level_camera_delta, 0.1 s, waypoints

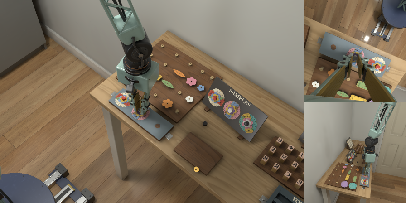R -58 1130 785, 0 100 0, -89 0 45, 15. Base. Camera 1185, -1 81 58, 100 1 0

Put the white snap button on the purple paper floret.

R500505501499499500494 B500500500
